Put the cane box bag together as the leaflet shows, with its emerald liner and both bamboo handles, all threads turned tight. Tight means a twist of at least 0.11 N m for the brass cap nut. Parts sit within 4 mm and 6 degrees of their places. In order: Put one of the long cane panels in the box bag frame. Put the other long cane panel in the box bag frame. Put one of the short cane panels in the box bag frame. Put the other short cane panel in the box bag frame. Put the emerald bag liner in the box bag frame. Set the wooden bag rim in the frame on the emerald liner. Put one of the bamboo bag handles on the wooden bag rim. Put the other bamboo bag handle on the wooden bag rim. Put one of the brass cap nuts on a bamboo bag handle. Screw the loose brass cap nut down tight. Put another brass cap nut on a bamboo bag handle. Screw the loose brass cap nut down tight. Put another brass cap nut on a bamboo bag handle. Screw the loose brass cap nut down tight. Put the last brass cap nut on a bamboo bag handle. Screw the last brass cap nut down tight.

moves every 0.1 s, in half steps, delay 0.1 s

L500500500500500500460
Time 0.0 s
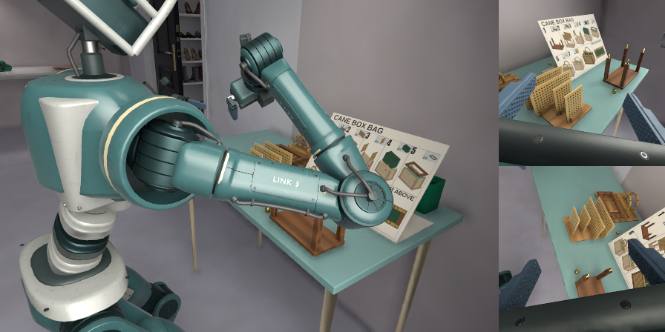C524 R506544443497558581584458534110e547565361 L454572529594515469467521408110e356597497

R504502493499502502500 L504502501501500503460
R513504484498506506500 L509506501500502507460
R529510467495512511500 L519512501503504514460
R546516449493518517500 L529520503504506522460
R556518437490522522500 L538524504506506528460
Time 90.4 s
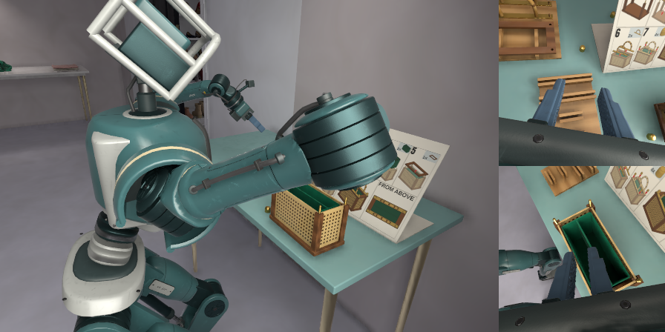C524 R544578430486572568598499521017e527529327 L513586531568571520529499404043e407568544

R508482405500536500500 L519532558500448500500
R508492397500536500500 L518532555502448501500
R509498393500536500500e429568408 L518530555502448501500
R510500391500538500500e437604410 L517530557500446500500
R510500391500538500500e452638427 L516530556500446500500
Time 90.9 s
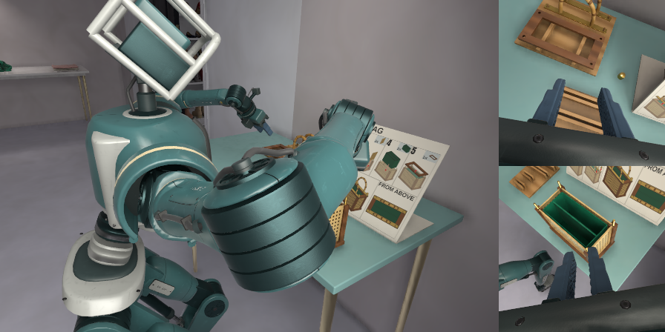C524 R546574403510571569599499486017e507537302 L518595547550571549571499429043e420567547

R509500396500536500500 L515530553502448501500e564496504
R508500405498532499500 L515530553502448501500
R508502426498524499500 L515530553500448500500
R506502451497516501500 L513534552499448502500
R504502476497510501500 L513530549500448500500
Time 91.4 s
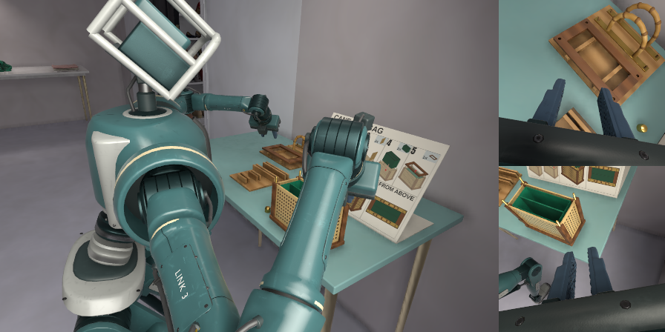C524 R548574379529570565591500459017e501579292 L522603562521572566596499471043e438568548

L513530549500448500500
L514530548502450501500
L514530548502450501500
L515528546500450500500
L513528545500450500500
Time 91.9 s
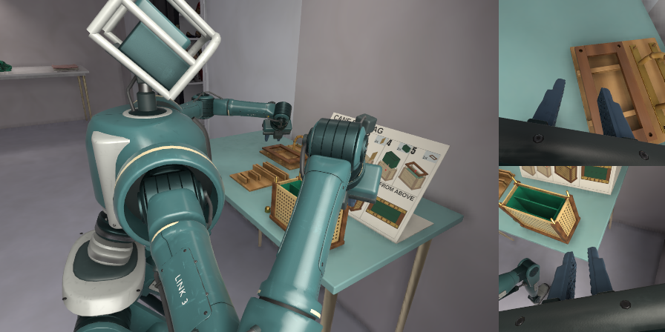C524 R548574377531571564590500456017e501582292 L526611575487572568598500520043e457570545

L513524538500456500500
L512520529501466498500
L508512520501478498500
L504506512500486500500
L501504506
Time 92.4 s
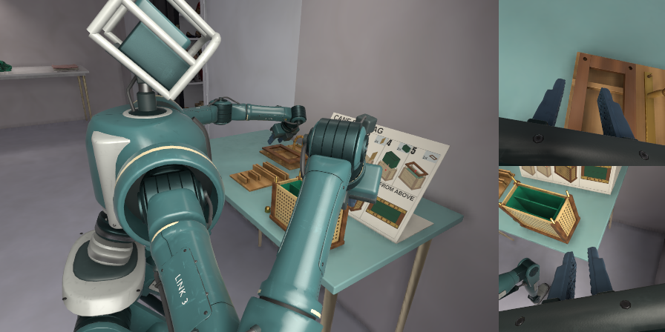C524 R548574377531571563590500456017e501582292 L529617583465572560586500551043e474573537

hold
hold
hold
L502506501
L502516501
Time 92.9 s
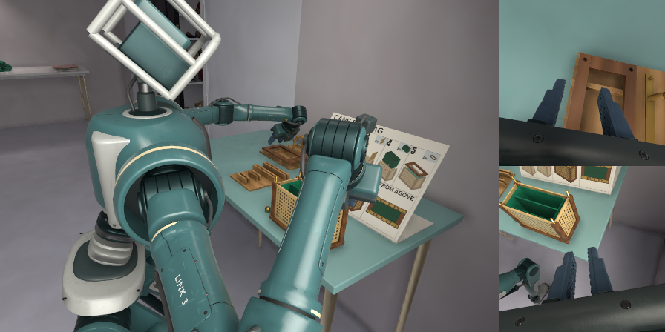C524 R548574377531571563590500456017e501582292 L529617584464572559586500552043e475574536

L502528501
L502536501501502498500
L502538501
L500538500
L500536500
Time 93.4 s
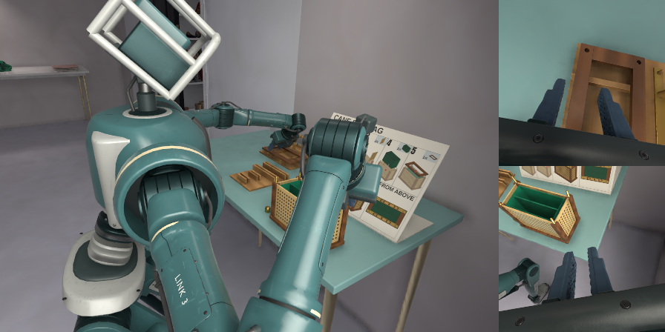C524 R548574377531571563590500456017e501582292 L529626584465572560586499551043e476577536

L500532500
L500522500
L500512500
L500506500
hold
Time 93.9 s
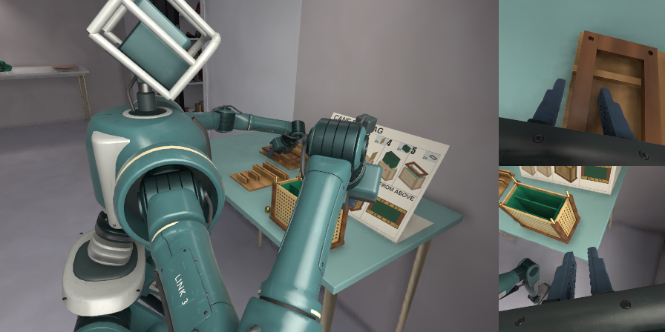C524 R548574377531571563590500456017e501582292 L530632584465572560586499551043e476580535

hold
L500500500500500500460
L500500500500500500460
L500500500500500500460
L500500500500500500466
hold
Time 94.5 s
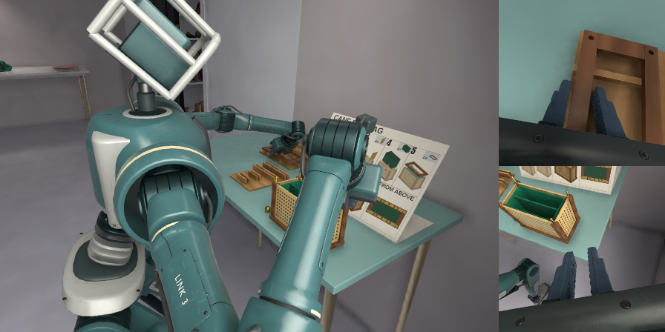C524 R548574377531571563590500456017e501582292 L530632584465572560586499551025e476580535

hold
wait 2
L498490499
L499476494500504500500
L499462483498512499500e472474520
L501454469498524499500
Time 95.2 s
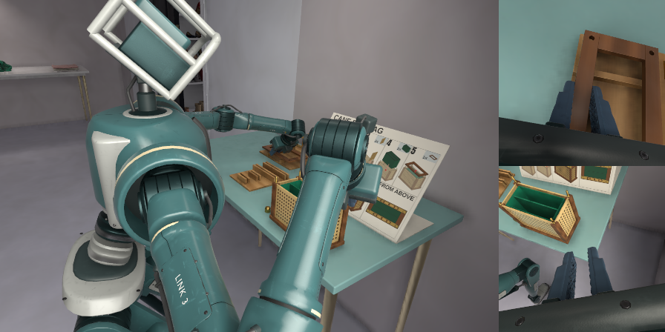C524 R548574377531571563590500456017e501582292 L529630584466572560587499550020e475579536

L500454452500536500500
L500458438500544500500
L500460431500548500500
L500460428500550500500
L500462428499550502500
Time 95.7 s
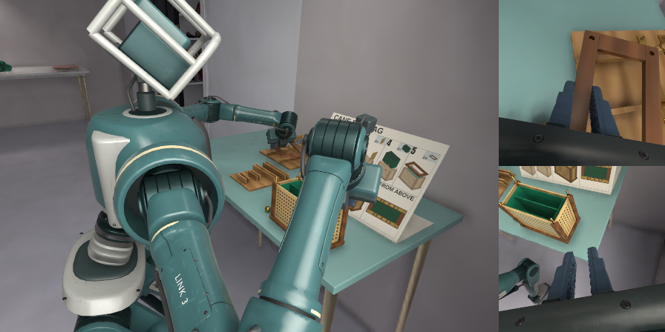C524 R548574377531571563590500456017e501582292 L530618570489572569598498518020e461573543

L500460428499550502500
L500460428500550500500
L501460426500552500500
L502458425500552500500
L502456425500550500500
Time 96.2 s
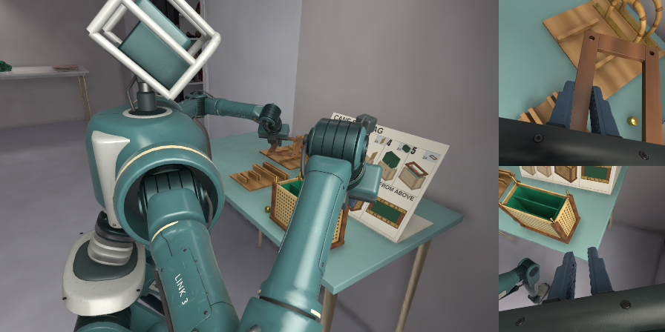C524 R548574377531571564590500456017e501582292 L529607550522572566595499470020e450569547

L500456423498550499500
L499456422498550499500e472478503
L499456422500550500500e476482503
L500456421499552502500e483488501
L501462422499552502500e486488500
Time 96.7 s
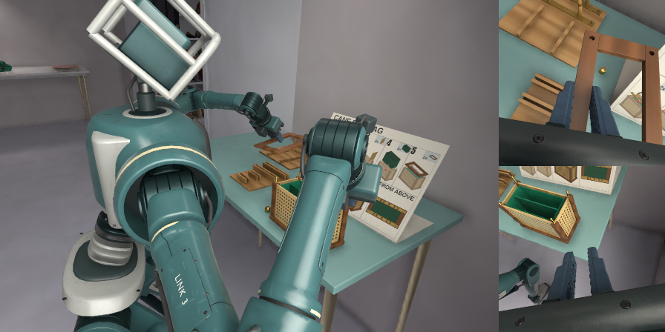C524 R548574377531571563590500456017e501582292 L529595529550571549571499430020e442565548

L505466420500550500500
L512476417498550499500
L518486416498552499500
L525498416500552500500
L529504413500550500500
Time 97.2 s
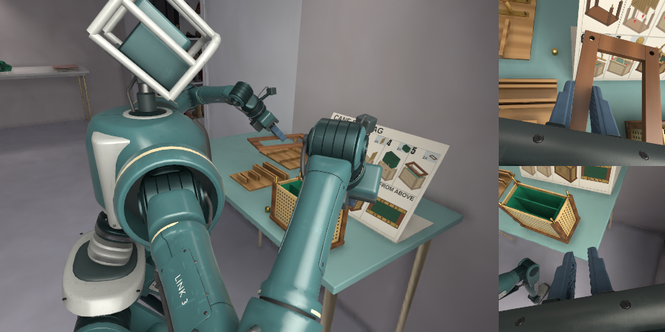C524 R548574377531571563590500456017e501582292 L531588507567571521530499405020e442563548

L531508413498550499500
L531510413498550499500e539498492
L531512413500550500500
L530510412500550500500
L529510413498552499500
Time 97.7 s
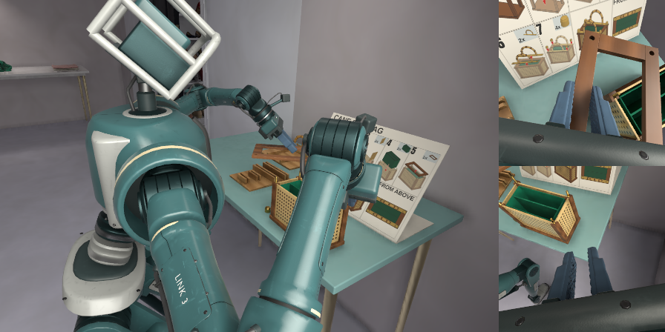C524 R548574377531571563590500456017e501582292 L539590483569571488483500401020e453563546

L528510415498552499500
L526510414500550500500e559504477
L526510414500550500500e562502472
L525510416500550500500
L523510419498548499500
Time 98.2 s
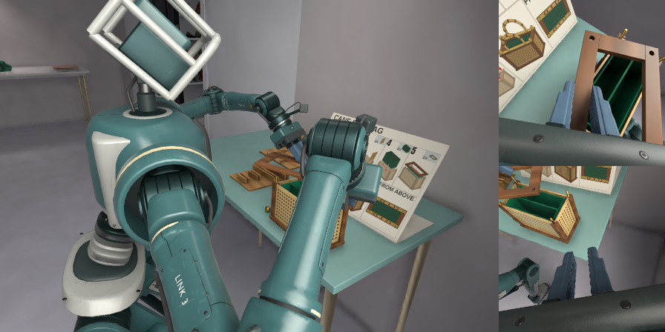C524 R548574377531571563590500456017e501582292 L546593459556572458439500420020e469565540

L519508431499542497500
L515508445500534500500
L511504462500524500500
L505502477500514500500
L502500489
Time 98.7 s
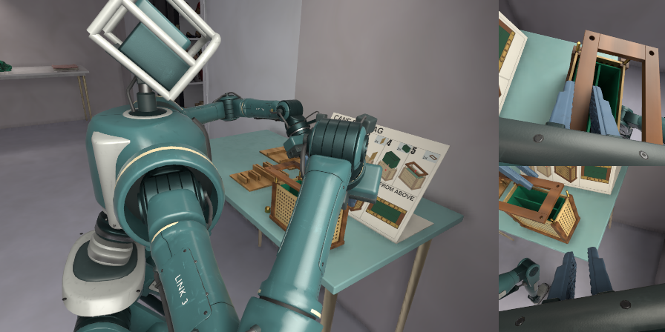C524 R548574377531571563590500456017e501582292 L551595442537571441415500447020e483568531

hold
hold
hold
L504504505
L510508507
L515514510
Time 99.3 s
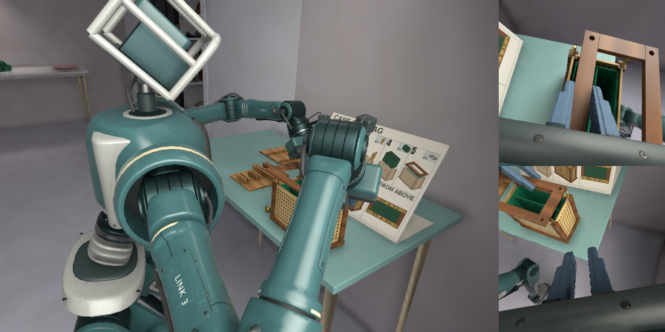C524 R548574377531571563590500456017e501582292 L552595441536572440414500449020e484569530

L518516512497500501500
L515514510
L512508508
L505504503
hold
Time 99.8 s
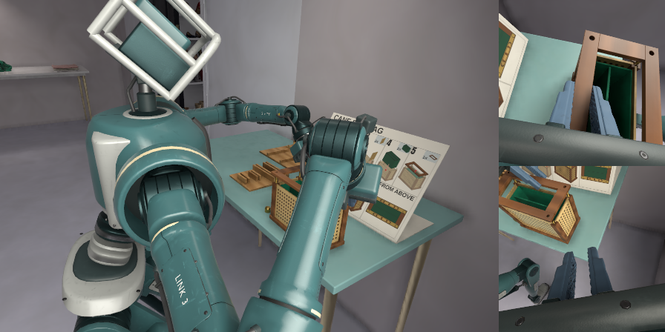C524 R548574377531571563590500456017e501582292 L556599444536571439414499449020e484572530

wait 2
L500500500
L500502500
L501506498
L501508498
L500510500
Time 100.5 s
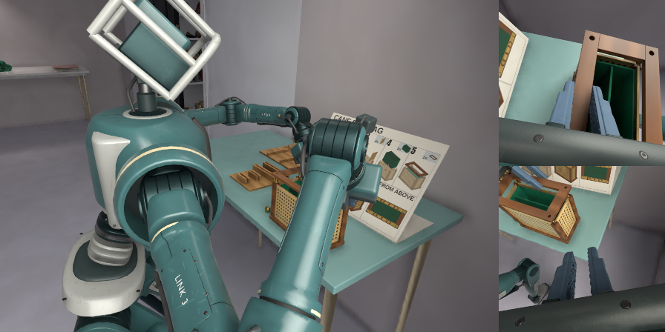C524 R548574377531571563590500456017e501582292 L556600444536571439414499449020e484572530

L499510502
L499510502
L500510500
L500510500
L500510500
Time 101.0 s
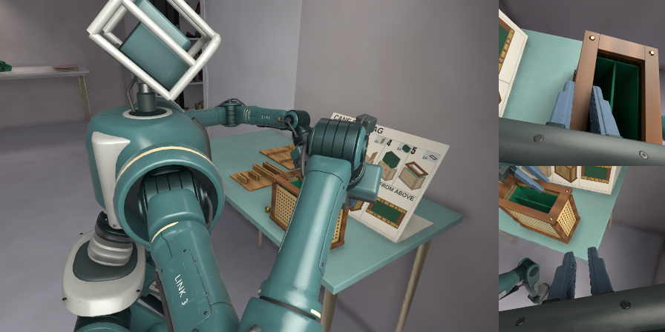C524 R548574377531571563590500456017e501582292 L556602444536571439414499449020e484573530

L498510499
L498510499
L500508500
L500508500
L500508500
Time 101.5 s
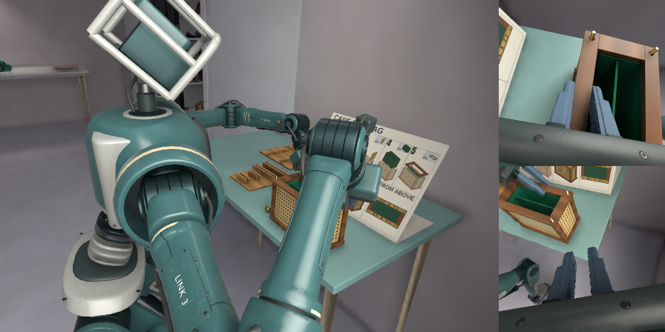C524 R548574377531571563590500456017e501582292 L556605444536571439414499449020e483575530

hold
L500500500
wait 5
L500500500500500500516
L500500500502498501500
hold
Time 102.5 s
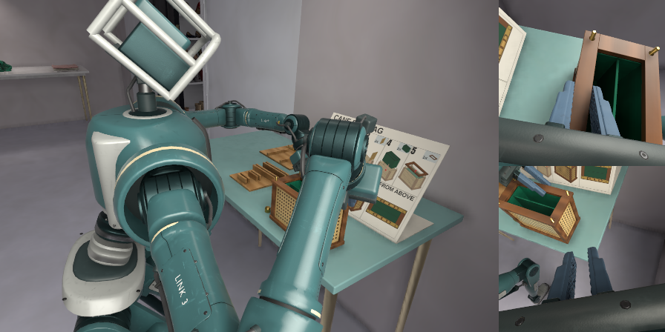C524 R548574377531571563590500456017e501582292 L556605444536571439414499448025e483575530

L500500500500500500500
hold
L500500500
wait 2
R500498500 L500498500
R500488500e500488500 L500488500e500488500
R500472500e500472500 L500472500e500470500
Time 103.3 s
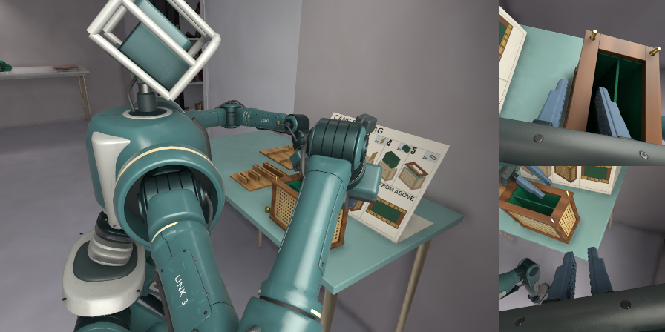C524 R548574377531571563590500456017e501582292 L556605444536571440415499448036e484575530

R500456500e500456500 L500456500e500458500
R500448500e501448498 L500448500e500454500
R500452500e501452498 L500452500e501456498
R500460500e500458500 L500460500e500462500
R500464500e500462500 L500464500e499462497
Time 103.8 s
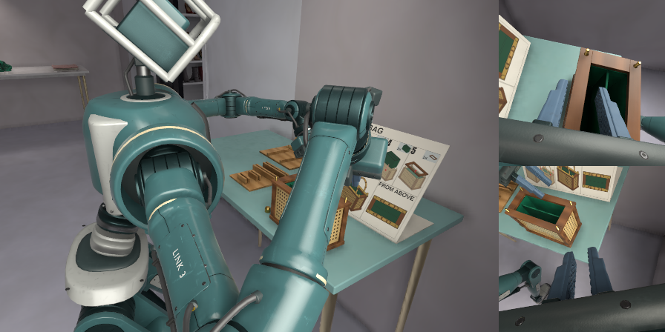C524 R548563377531571563590500456017e502570292 L556594444536571440415499448036e484564530

R500464500e500464500 L500464500e500462500
R500472500e499474502 L500472500e500468500
R500486500e499488502 L500486500e498480499
hold
hold
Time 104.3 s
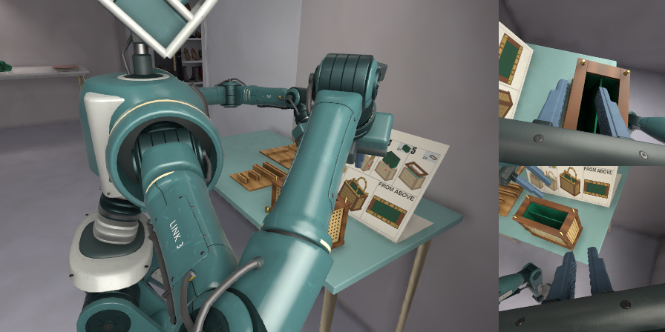C524 R548555377531571563590500456017e501563292 L556586444536571440415499448036e484556530

hold
hold
L489500512500498500496
L478504526500494500500
L459506547500490500500
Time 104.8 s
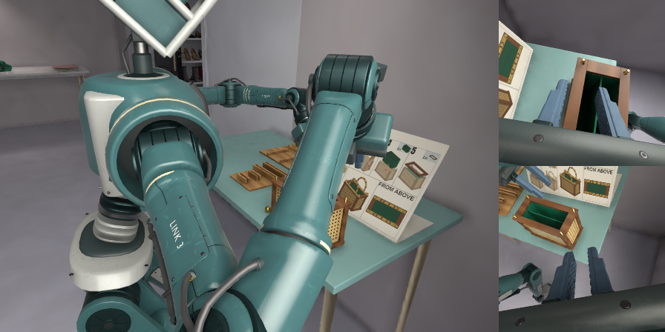C524 R548555377531571564590500456017e501563292 L555586445537571440415499448033e483556531

L442510565502486501500
L432510577502484501500
L430512581499482502500
L430512581499482502500
L430512581502482501500
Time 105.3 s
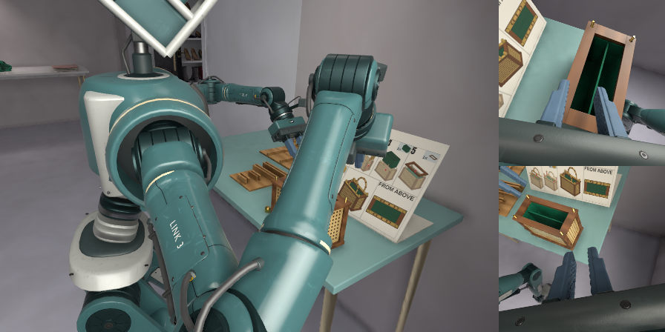C524 R548555377531571564590500456017e501563292 L540589462544571445423499436032e461556543

L429512582502482501500
L429510582501482503500
L429512582501484503500
L429512582502484501500
L429512582502482501500
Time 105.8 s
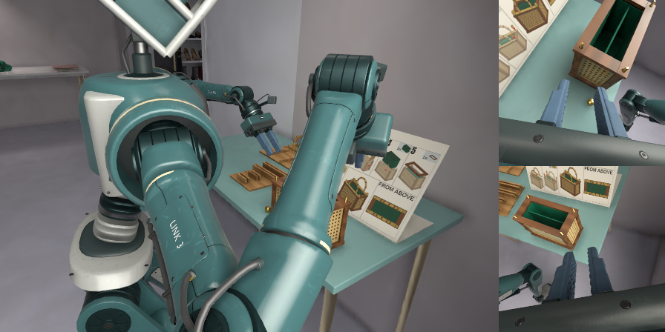C524 R548555377531571564590500456017e501563292 L521592484552572454435499424032e428553548

L429512582499482502500
L429512582499482502500e386476458
L429512582502482501500e394480449
L429510582502482501500e405482444
L429512582501482503500e418482443
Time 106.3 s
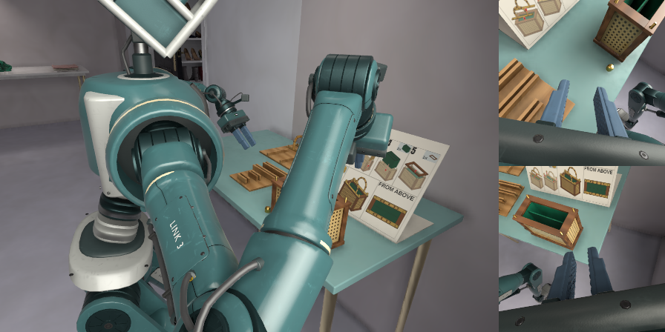C524 R548555377531571564590500456017e501563292 L501595507559572464449499414032e395546538

L429512582502484501500e428490442
L427512581502482501500e438494442
L427512581502482501500e446498445
L427512581501482503500e454502450
L429512582499482502500e466504458
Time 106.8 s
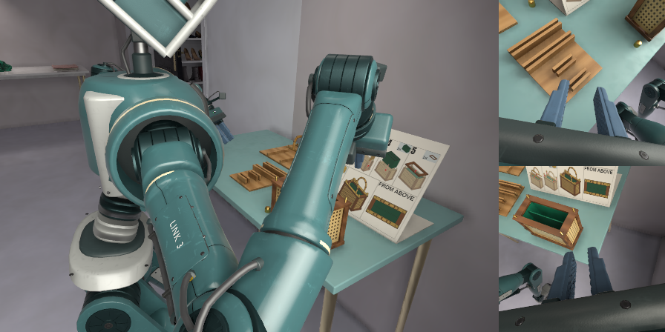C524 R548555377531571564590500456017e501563292 L482598529564573475464500407032e376544522

L429512582502482501500e471506461
L428512584502482501500e476510467
L429512582502482501500e486510478
L426514583501482503500e488506482
L429512582501482503500e494510491
